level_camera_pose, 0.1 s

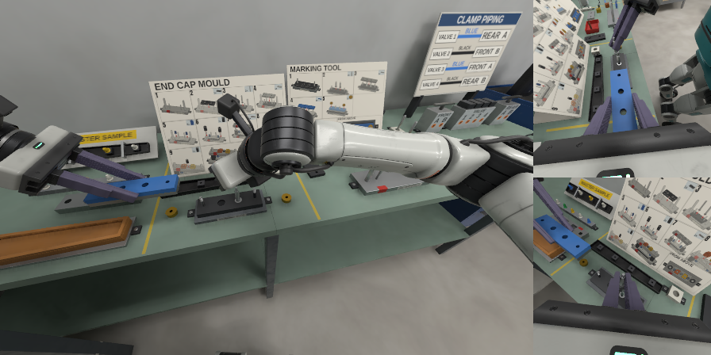R -98 299 321, -48 71 52, 74 0 68, 11. L -300 296 274, 69 71 15, 21 0 -98, 46. Base. Head 2 44. Camera 429, 0 70 72, 100 0 0
R476575330452571552574500568011 L425574319569571515521500402046 B500500500 E500500

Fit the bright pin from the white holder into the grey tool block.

R469582327450571551572501570000 L425574318569571515521500402036
